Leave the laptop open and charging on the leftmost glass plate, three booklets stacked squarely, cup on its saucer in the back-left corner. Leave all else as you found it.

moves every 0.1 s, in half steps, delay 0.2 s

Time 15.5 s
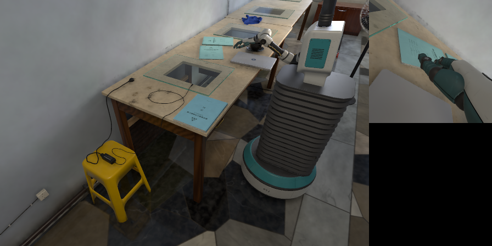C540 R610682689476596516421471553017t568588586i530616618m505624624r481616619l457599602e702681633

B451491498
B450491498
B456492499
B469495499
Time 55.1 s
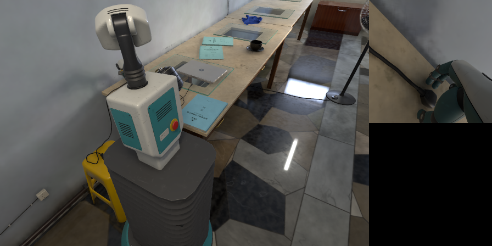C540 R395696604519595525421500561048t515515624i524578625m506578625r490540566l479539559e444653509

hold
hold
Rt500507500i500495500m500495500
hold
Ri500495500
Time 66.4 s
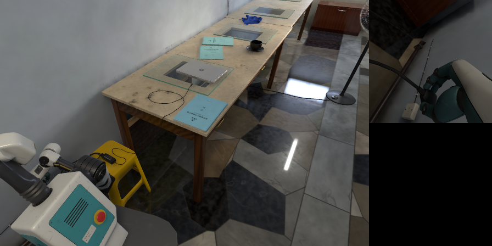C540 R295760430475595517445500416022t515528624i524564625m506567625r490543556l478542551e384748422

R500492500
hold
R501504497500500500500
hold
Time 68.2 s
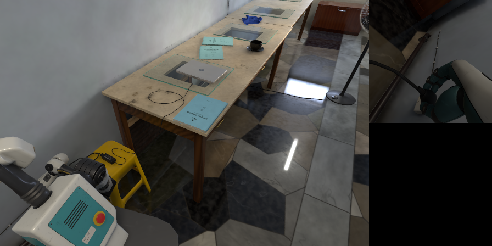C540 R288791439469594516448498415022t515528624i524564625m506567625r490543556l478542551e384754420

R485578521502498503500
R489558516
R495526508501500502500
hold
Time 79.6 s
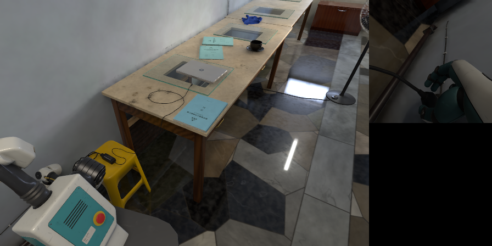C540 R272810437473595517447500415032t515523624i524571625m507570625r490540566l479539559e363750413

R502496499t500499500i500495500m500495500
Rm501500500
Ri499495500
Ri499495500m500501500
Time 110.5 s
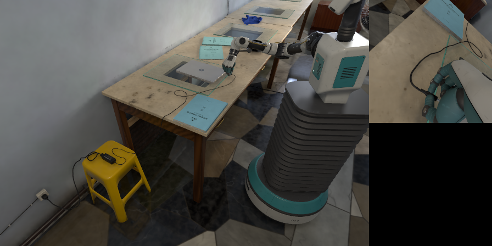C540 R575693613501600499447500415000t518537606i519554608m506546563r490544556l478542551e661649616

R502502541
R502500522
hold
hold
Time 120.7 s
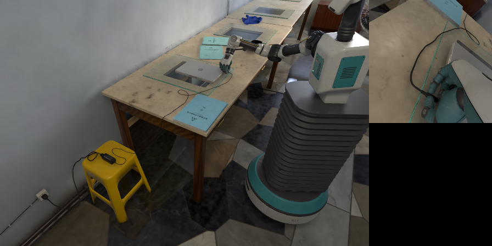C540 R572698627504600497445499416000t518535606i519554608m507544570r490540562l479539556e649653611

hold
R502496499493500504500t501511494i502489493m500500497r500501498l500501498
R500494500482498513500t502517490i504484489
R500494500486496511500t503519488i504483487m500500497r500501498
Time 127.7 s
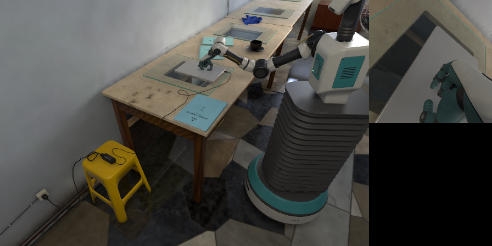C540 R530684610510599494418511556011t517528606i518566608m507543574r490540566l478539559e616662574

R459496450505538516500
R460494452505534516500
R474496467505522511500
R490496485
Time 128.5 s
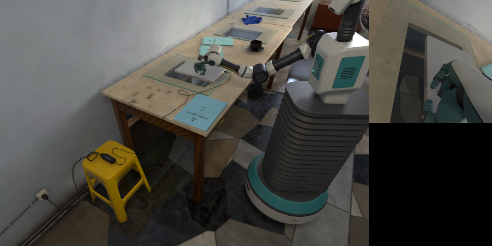C540 R518684598494600498440498580011t517528606i518566608m507543574r490540566l478539559e609662557

B504505498
B511513495
B520522491
R496498490500500500500 B528531488
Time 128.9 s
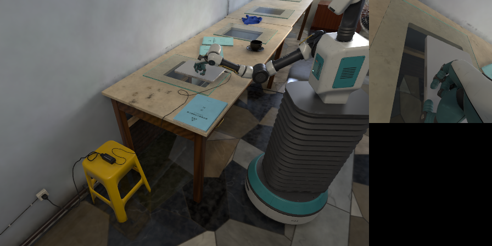C540 R518684598494600497440498580011t517528606i518566608m507543574r490540566l478539559e609662557

B535538486
B539544483
B543547482
B544549481
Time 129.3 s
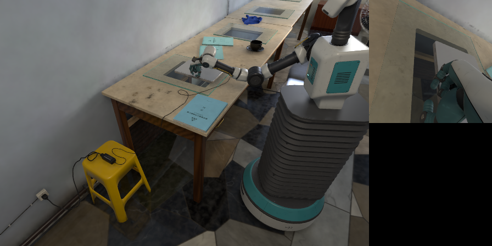C540 R508684590494600497443499582011t517528606i518566608m507543574r490540566l478539559e599662547

B545549481
B544548481
B541544482
R502496499 B536539484
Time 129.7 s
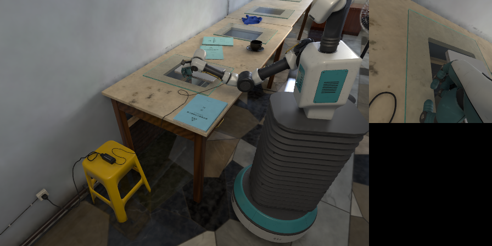C540 R494684581494600498448499585011t517528606i518566608m507543574r490540566l478539559e582662533

B530533487
B523525490
B515517494
B506508497
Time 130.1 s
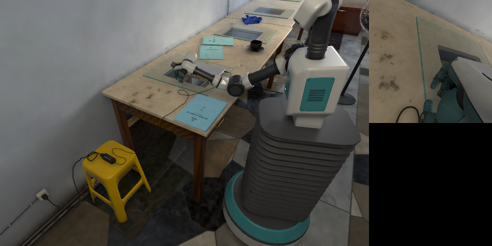C540 R481684574494600498452499588011t517528606i518566608m507543574r490540566l478539559e565662521

hold
hold
hold
hold
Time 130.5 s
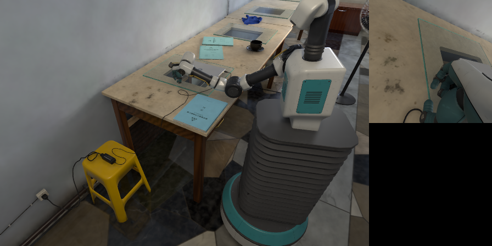C540 R480684573493600498452499588011t517528606i518566608m507543574r490540566l478539559e564662520

hold
hold
hold
hold
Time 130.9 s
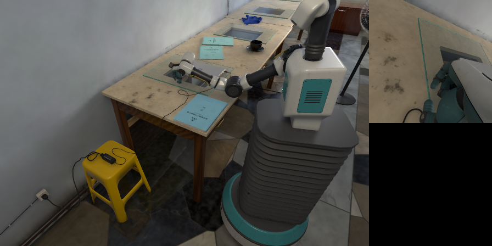C540 R480684573494600498452499588011t517528606i518566608m507543574r490540566l478539559e564662519

hold
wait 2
Rt510504502i499508505m499500505r500500501
Rt533521501i499528510m498507527r500499513l501498504
Rt546539491i503554504m497547551r497523546l497506528
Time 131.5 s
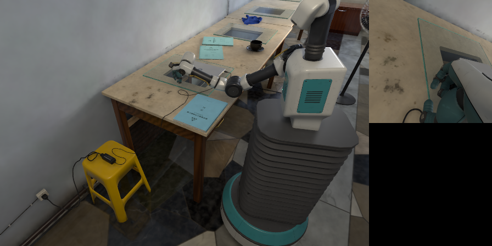C540 R480684573494600498452499588011t517529606i518566608m507543574r490540566l478539559e564662519

Rt538553476i506564486m498592535r493573549l488537544
Rt512556466i508548479m500602498r493603515l478574527
Rt491541474i507524484r495583486l482575499
Rt490521485i505508493l496550482
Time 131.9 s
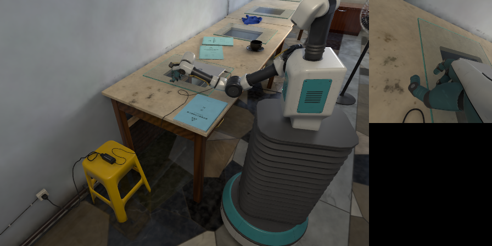C540 R480684573494600498452499588024t564563601i519618614m502586626r487561613l476545588e564662519

Rt490508496r500510491l499517487
R503496498500502500500i501501499r500503497l501505495
R508502502501514497500
R516510507501528494500t499500501
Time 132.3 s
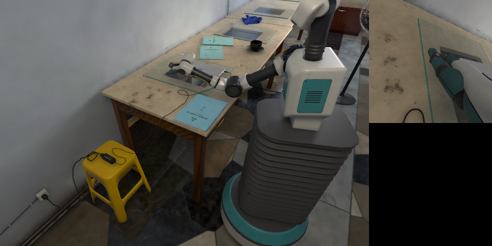C540 R480684573493600498452499588030t559603574i527643597m504653603r482644599l459621588e564662519

R520514509501536494500
R521514511504538495500
R523514509506538494500
R524514508507538493500
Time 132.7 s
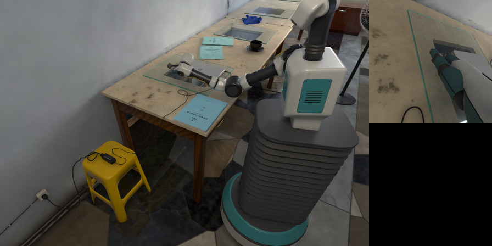C540 R482686574496600499467499594029t556604575i527644597m504653602r482645597l460622586e563661518

R523512507508538495500
R523512507512536497500
R523512507515536498500
R525512506517534497500
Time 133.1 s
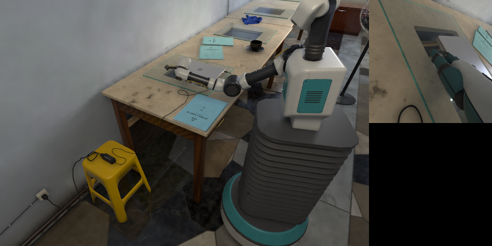C540 R487690577500600504493496600030t556604575i527644597m504653602r482645597l460622586e560659517

R524510504518534498500
R523508502519532500500
R514504500514520500500
R507498500
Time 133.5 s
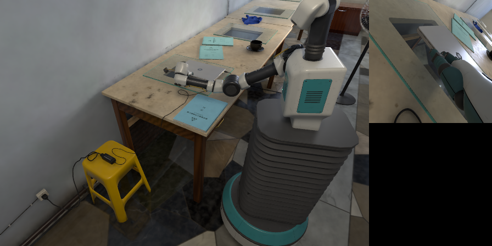C540 R491693579504599515517485597030t556604575i527644597m504653602r482645597l460622586e559658515

hold
hold
hold
R506516501
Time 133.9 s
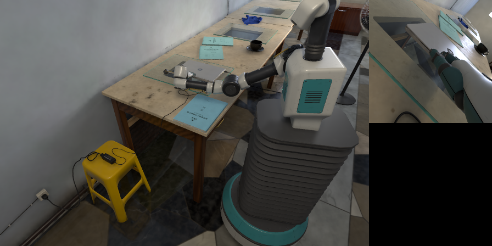C540 R493693580505598521526479594030t556604575i527644597m504653602r482645597l460622586e558657515

R509534506
R510544508
R508534509
R509530506
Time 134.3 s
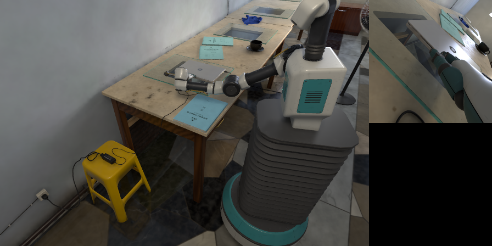C540 R494699581506598521525479594030t556604575i527644597m504653602r482645597l460622586e559658515

R509524506
R511514510
R513500513
R514492515
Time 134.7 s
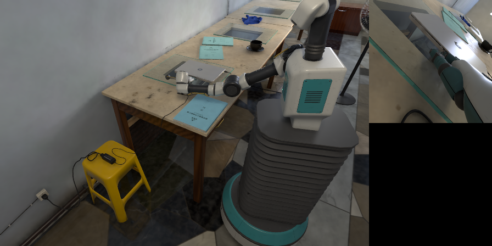C540 R495705583506598520525479594030t556604575i527644597m504653602r482645597l460622586e560659516

R511486514
R509482511
R509478511r500499500
R510476512m499503496r500500499
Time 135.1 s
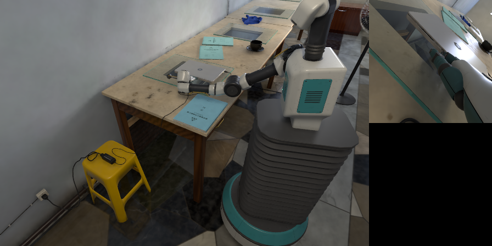C540 R497704585505598520525479594028t556604575i527644597m505651605r483643600l460622586e562660518

R511472514m499504495
R510472512m499506493r500504495
R509470511m498509491
R509468511m498510490r499506494
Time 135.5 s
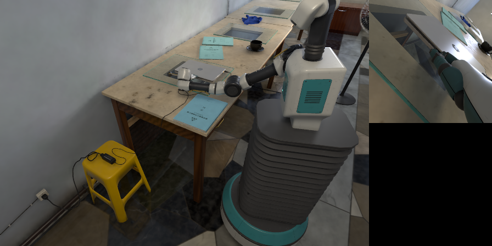C540 R498701587505598520525479595026t556604575i527644597m506647608r483640602l460622586e562661519

R509464511m498510489r499506494
R511458514m498509489
R513452518500502500500m498508489r499504495
R516442521m497508490r498504495
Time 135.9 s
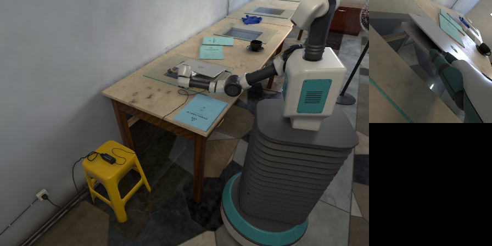C540 R499696588505598520525479595028t556604575i527644597m505651605r483644598l460622586e563661520

R519434523m497508490
R523426528m497506492
R524422530m497505493r498502497
R525422536r498502498
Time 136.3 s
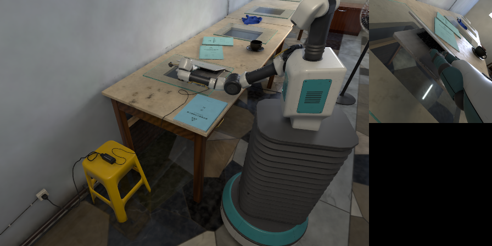C540 R501684592506598520525479594030t556604575i527644597m505655600r483648594l460622586e563659523

R527426540r498500501
R532430544m498504495r499498503
R534434547r499499502
R537438552m499503497r499498502
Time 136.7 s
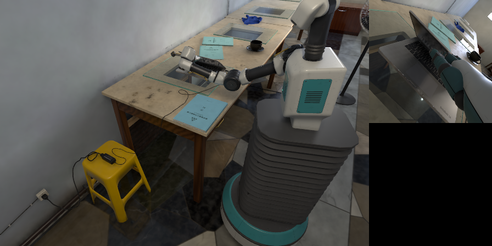C540 R505672599506598520525479594031t556604575i527644597m504656598r482649592l460622586e563656528

R539444554m499501498r499498503
R540448555m499501499r500498503
R542454559m499500500r500497504
R544462562m499502497r500498503
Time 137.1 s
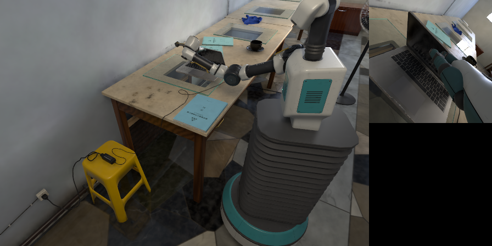C540 R512661609506598520525479594031t556604575i527644597m504655601r482648594l460622586e564652535

R546468566m499500499
R547476567m499500499
R547482567m499500500r499497503
R546490566m500502497r499496504
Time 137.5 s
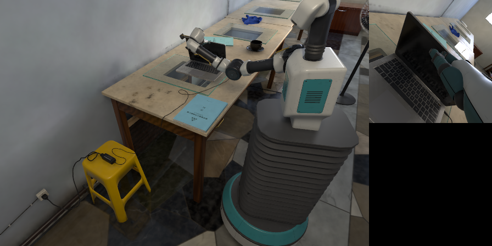C540 R521653623506598521526478594029t556604575i527644597m503652604r482648594l460622586e569647546

R545494564m501502497
R540500555m501503496r499495505
R533506548m501504495r499495505
R530506545m500504494r500500499
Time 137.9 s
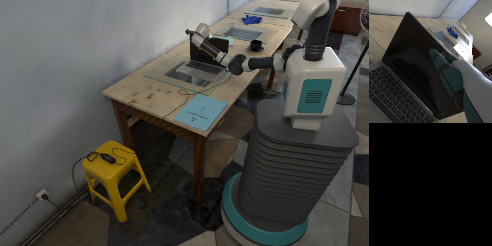C540 R528652635507597521525478594028t556604575i527644597m504651606r482647596l460622586e573644551

R527500535m500504494
R506494501m500504494
R482488464m499504493
R465484441r500504496
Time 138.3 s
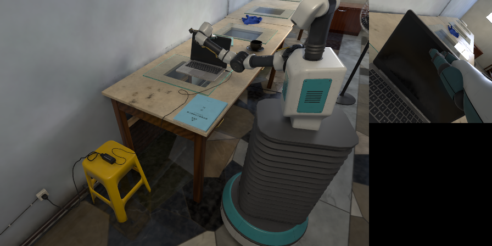C540 R533654643506598520526479594029t556604575i527644597m505652605r482641602l460622586e576642556

R465484437m500502497
R464482440
R469484444r500503496
R479488463r500502497
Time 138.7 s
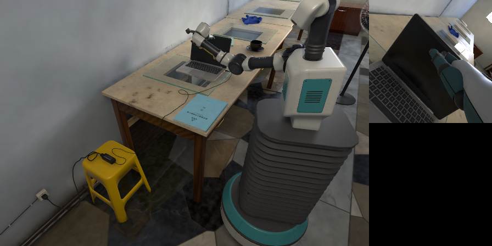C540 R526651631506598520526479594029t556604575i527644597m504652604r482644600l460622586e572644550

hold
hold
R503496498
Rr500503497
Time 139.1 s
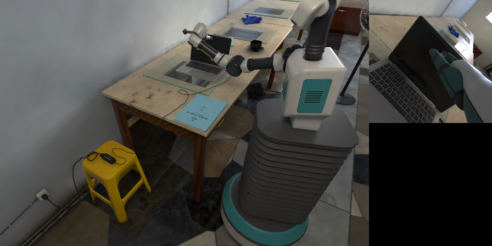C540 R523650627506598520526479594029t556604575i527644597m504652604r482643600l460622586e569645548

R498494497498492501500
R490492499496478505500r500503497
R484488501495466508500r500502497
R483484499494460509500
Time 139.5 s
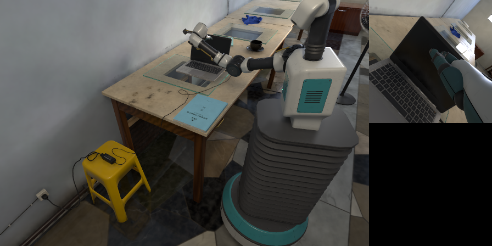C540 R522650627503598519520481596029t556604575i527644597m504652604r482645597l460622586e570645549

R482480495495460508500
R480478491497460507500r500501498
R479476489500460507500r500501498
R480474487502460506500r500502497
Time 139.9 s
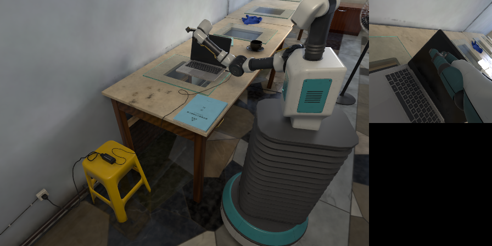C540 R518648627495599515497484599029t556604575i527644597m504652604r483644599l460622586e574646551

R479472482504462507500r500502497
R480470480506462506500
R481470477506460506500
R481470474506460506500
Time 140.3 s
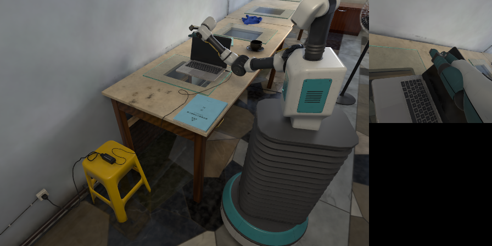C540 R513642624486598515468482593029t556604575i527644597m504652604r483642601l460622586e579648555

R482468471509462506500
R483468468510462505500
R482468464510462505500
R483468461510462505500
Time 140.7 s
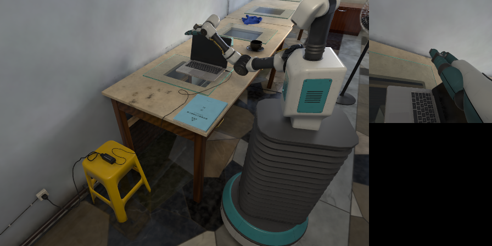C540 R508637619479597515445475580029t556604575i527644597m504652604r483642601l460622586e583648558

R486468459512462504500
R487470456512462504500
R487468454513462506500
R490468450513464506500
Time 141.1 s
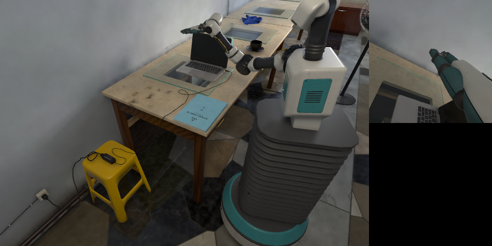C540 R505632611472595517427468560029t556604575i527644597m504652604r483642601l460622586e587648560

R491470449515464505500
R492470446515464505500
R494476457512470504500
R498486475507484503500
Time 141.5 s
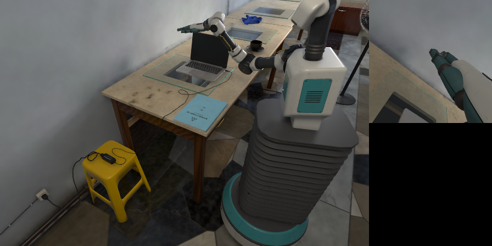C540 R502626601464592518416460536029t556604575i527644597m504652604r483642601l460622586e591648562

hold
hold
hold
B500499499
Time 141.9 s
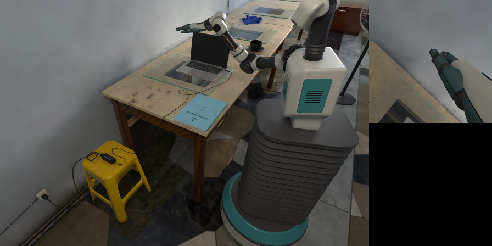C540 R502625598462591518414458529029t556604575i527644597m504652604r483642601l460622586e592648563

B499495497
B499490493
B498484489
B497478485
B496473481
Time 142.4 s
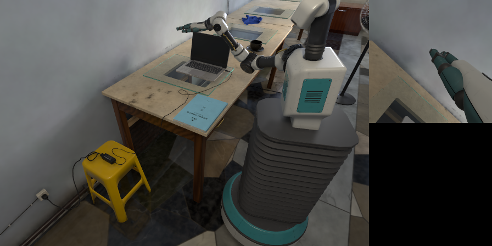C540 R503624601462591519414458530029t556604575i527644597m504652604r483642601l460622586e594648565

B496468478
B495464475
B494460472
B493457470
